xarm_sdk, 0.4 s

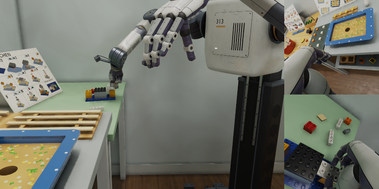R 300 -618 810, 13 -5 -99, -49 -87 -2, 18, tips 17 22 107, 18 64 108, 6 45 63, -10 42 56, -22 42 51. L 592 199 1085, 0 0 -100, -100 0 0, 96, tips 15 12 123, 21 -106 124, 4 -106 125, -13 -107 122, -28 -104 102. Base. Camera 941 592 1150, -55 -79 -26, -82 58 -1
right.set_servo_cartesian([299.7, -617.6, 810.2, -178.8, -8.1, -29.4])
right.set_gripper_position(156)
right.move_thumb(16.5, 21.6, 107.1)
right.move_index(17.6, 63.6, 108.2)
right.move_middle(6.4, 44.7, 63.1)
right.move_ring(-10.1, 42.5, 55.9)
right.move_little(-21.7, 41.8, 50.9)
left.set_servo_cartesian([592.4, 198.8, 1085.2, 179.9, 0.0, -90.0])
left.set_gripper_position(850)
left.move_thumb(15.0, 12.0, 123.1)
left.move_index(21.1, -105.6, 124.2)
left.move_middle(4.0, -106.2, 125.3)
left.move_ring(-12.6, -106.9, 121.5)
left.move_little(-28.1, -104.4, 102.2)
base.move(0.0, 0.0, 0.0)

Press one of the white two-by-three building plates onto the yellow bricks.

right.set_servo_cartesian([298.3, -617.3, 807.8, -178.6, -8.4, -29.4])
right.set_gripper_position(21)
right.move_thumb(16.7, 24.0, 105.8)
right.move_index(18.6, 57.5, 105.8)
right.move_ring(-10.6, 42.0, 56.4)
right.move_little(-20.9, 41.0, 51.6)
left.set_servo_cartesian([592.2, 199.0, 1085.2, 179.9, -0.1, -90.0])
